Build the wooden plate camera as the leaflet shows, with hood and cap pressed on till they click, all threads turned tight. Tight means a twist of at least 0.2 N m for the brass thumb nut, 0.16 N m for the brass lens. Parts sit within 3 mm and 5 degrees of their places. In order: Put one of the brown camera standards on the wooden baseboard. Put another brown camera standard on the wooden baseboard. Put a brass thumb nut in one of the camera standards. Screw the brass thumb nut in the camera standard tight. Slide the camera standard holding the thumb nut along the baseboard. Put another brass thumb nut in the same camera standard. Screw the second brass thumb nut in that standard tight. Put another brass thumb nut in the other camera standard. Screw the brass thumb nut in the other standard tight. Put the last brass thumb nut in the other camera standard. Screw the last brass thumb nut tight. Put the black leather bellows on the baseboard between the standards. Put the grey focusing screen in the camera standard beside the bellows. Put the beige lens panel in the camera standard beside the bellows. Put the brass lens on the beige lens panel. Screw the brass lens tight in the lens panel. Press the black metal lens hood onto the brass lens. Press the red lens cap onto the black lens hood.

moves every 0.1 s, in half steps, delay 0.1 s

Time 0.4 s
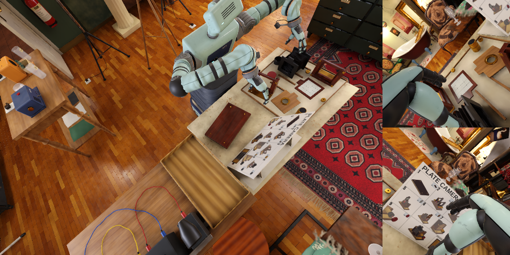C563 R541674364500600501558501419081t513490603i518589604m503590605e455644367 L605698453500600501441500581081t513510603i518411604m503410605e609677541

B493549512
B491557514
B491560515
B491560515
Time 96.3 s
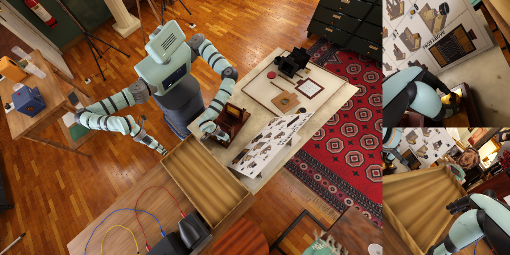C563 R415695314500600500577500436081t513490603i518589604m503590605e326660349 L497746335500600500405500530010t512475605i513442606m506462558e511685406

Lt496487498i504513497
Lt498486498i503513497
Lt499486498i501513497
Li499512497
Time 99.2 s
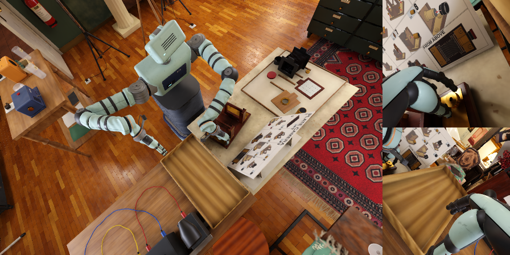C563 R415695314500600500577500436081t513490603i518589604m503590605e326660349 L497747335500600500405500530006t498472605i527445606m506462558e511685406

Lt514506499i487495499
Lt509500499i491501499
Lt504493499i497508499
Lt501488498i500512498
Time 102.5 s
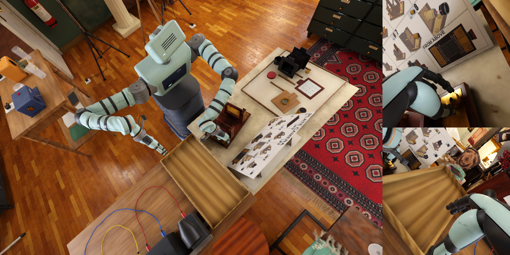C563 R415695314500600500577500436081t513490603i518589604m503590605e326660349 L497746335500600500405500530006t505472605i521445605m506462558e511685406

Lt496498500i503502500
Lt495501500i504499500
Lt496503500i503498500
Lt502505500i498495500
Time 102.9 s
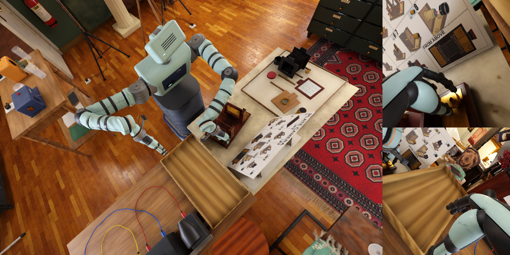C563 R415695314500600500577500436081t513490603i518589604m503590605e326660349 L497747335500600500405500530003t499470605i526447606m506462558e511685406

Lt509508500i492493500
Lt515507500i487493500
Lt513504499i488497499
Lt508499499i493502499
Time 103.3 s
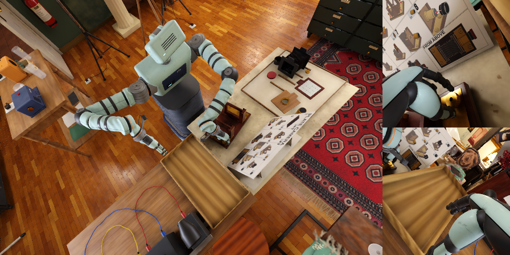C563 R415695314500600500577500436081t513490603i518589604m503590605e326660349 L497747335500600500405500530013t506477605i520440606m506462558e511685406

Lt504492499i498509499
Lt501488498i500512498
Lt498489498i501512498
Li502511498
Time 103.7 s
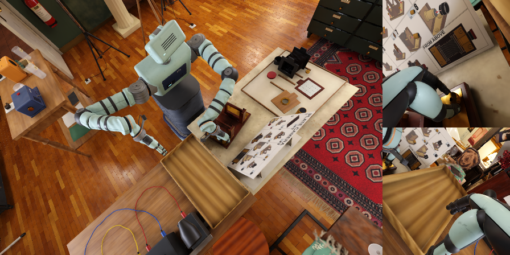C563 R415695314500600500577500436081t513490603i518589604m503590605e326660349 L497747335500600500405500530010t514475605i512442605m506462558e511685406

Lt497490498i503511498
Lt496489497i504511497
Lt496488497i504512497
Lt497487498i505512497
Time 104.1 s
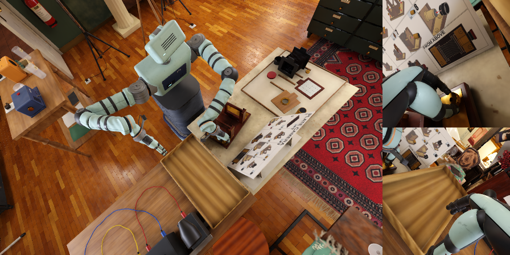C563 R415695314500600500577500436081t513490603i518589604m503590605e326660349 L497746334500600500405500530010t512475605i514443606m506462558e511685406

Lt498487498i504513497
Lt499486498
Lt500487498i500513497
L500498503t496497500i502503500
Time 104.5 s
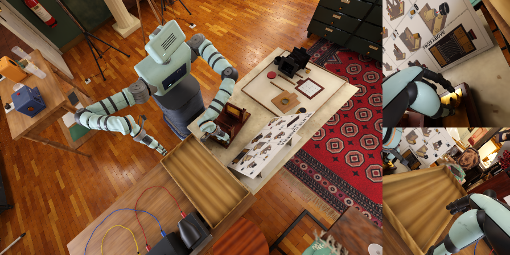C563 R415695314500600500577500436081t513490603i518589604m503590605e326660349 L497746335500600500405500530005t504472605i523446606m506462558e511685406

Lt495500500i504500500
Lt496502500i504498500
Lt500504500i501496500
Lt506507500i494494500
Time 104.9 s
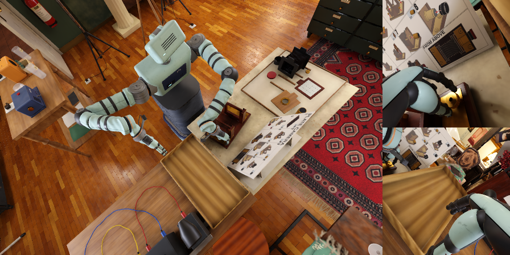C563 R415695314500600500577500436081t513490603i518589604m503590605e326660349 L497747335500600500405500530004t498471605i527447606m506462558e511685406

Lt513507500i488493500
Lt514506500i486495500
Lt510501499i490500499
Lt505495499i496506499
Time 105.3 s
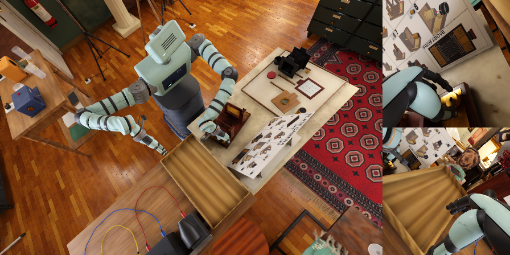C563 R415695314500600500577500436081t513490603i518589604m503590605e326660349 L497747335500600500405500530014t509478605i517439606m506462558e511685406

Lt502489498i500512498
Lt501488498i502512498
Lt498490498i502511498
Li503511497
Lt497489497i504511497
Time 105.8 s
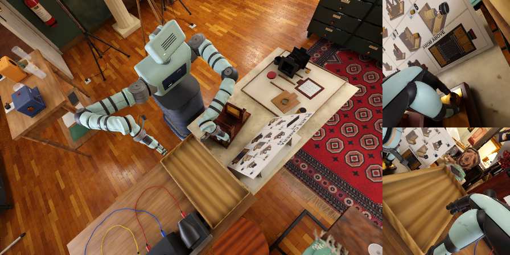C563 R415695314500600500577500436081t513490603i518589604m503590605e326660349 L497747335500600500405500530010t513475605i513442606m506462558e511685406

Lt497489497i504512497
Lt496488497i504512497
Lt497487498i503513497
Lt498486498i503513497
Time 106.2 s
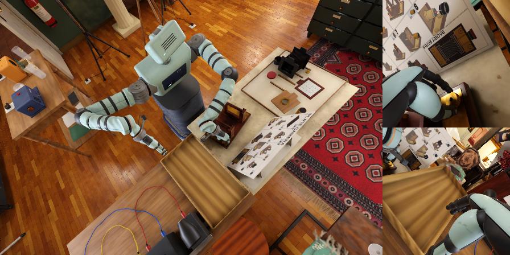C563 R415695314500600500577500436081t513490603i518589604m503590605e326660349 L497747335500600500405500530009t507474604i519444606m506462558e511685406

Lt499486498i501513497
Li499512497
Lt496499500i503501500
Lt495502500i504499500
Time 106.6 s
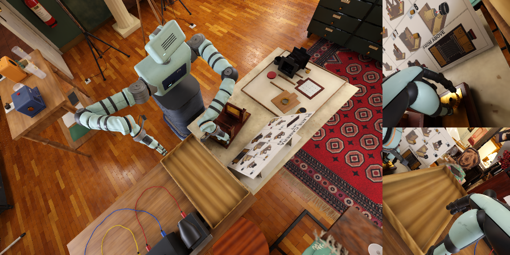C563 R415695314500600500577500436081t513490603i518589604m503590605e326660349 L497747334500600500405500530002t501470604i524448605m506462558e511685406

Lt497503500i503497500
Lt503506500i497494500
Lt510507500i490493500
Lt515507500i486494500
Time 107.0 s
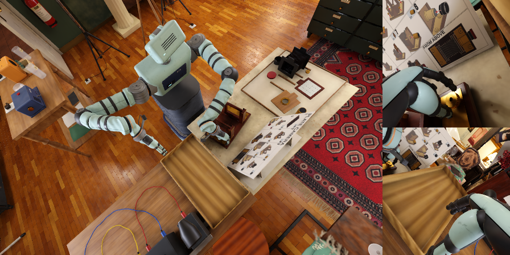C563 R415695314500600500577500436081t513490603i518589604m503590605e326660349 L497747335500600500405500530008t500474605i525443606m506462558e511685406

Lt513503500i489498500
Lt507497499i494504499
Lt503491498i499510498
Lt501488498i501512498
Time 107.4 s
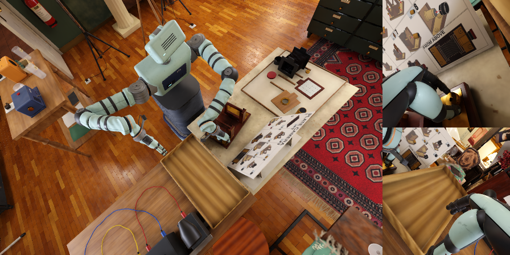C563 R415695314500600500577500436081t513490603i518589604m503590605e326660349 L497747335500600500405500530012t514477605i513441605m506462558e511685406

Lt498490498i501511498
Lt498490498i502511498
Lt497490497i503511497
Lt497489497i504511497
Lt496488497i504512497
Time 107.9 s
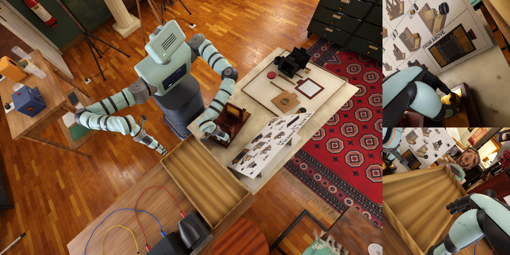C563 R415695314500600500577500436081t513490603i518589604m503590605e326660349 L497747334500600500405500530010t512475605i514443606m506462558e511685406

Lt496487498i504512497
Lt497486498i503513497
Lt499486498i502513497
Li501513497
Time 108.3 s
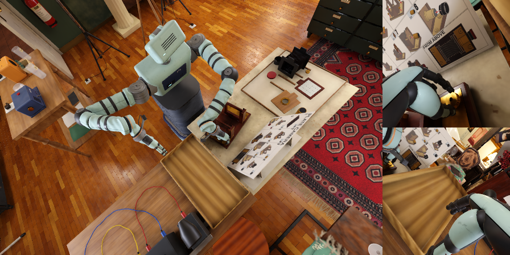C563 R415695314500600500577500436081t513490603i518589604m503590605e326660349 L497747335500600500405500530006t504473605i521445606m506462558e511685406

Lt496497500i503503500
Lt495500500i504500500
Lt496502500i503498500
Lt500504500i499496500
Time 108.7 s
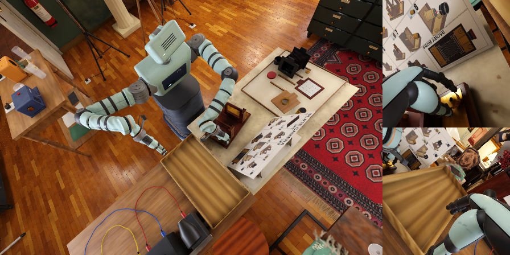C563 R415695314500600500577500436081t513490603i518589604m503590605e326660349 L497747334500600500405500530004t499471605i526447606m506462558e511685406

Lt508507500i493493500
Lt513507500i487493500
Lt514506499i487495499
Lt509500499i491501499
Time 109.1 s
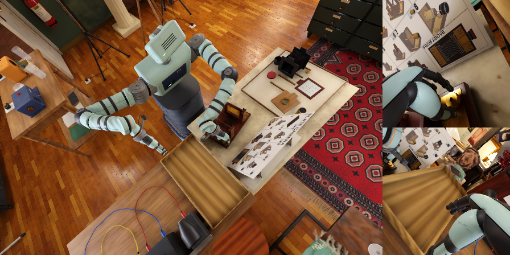C563 R415695314500600500577500436081t513490603i518589604m503590605e326660349 L497747335500600500405500530014t508477605i518440606m506462558e511685406

Lt504493499i497508499
Lt501488498i500512498
Lt499489498i502512498
Lt498490498
Lt498490498i503511498
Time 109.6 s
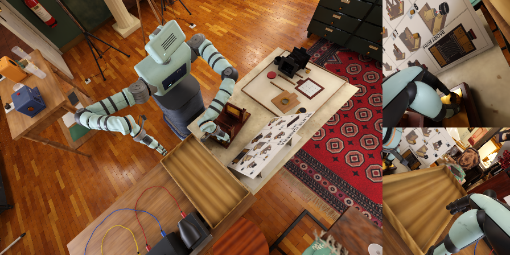C563 R415695314500600500577500436081t513490603i518589604m503590605e326660349 L497747335500600500405500530010t514475604i512443605m506462558e511685406

Lt497490497i504511497
Lt496489497i504511497
Lt496488497i504512497
Lt497487498i504512497
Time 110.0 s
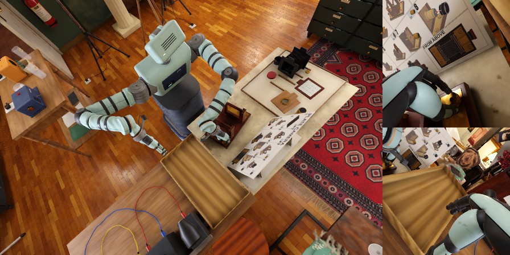C563 R415695314500600500577500436081t513490603i518589604m503590605e326660349 L497747335500600500405500530009t510475605i516443605m506462558e511685406

Lt498486498i503513497
Li501513497
Lt497497500i503503500
Lt496500500i503500500
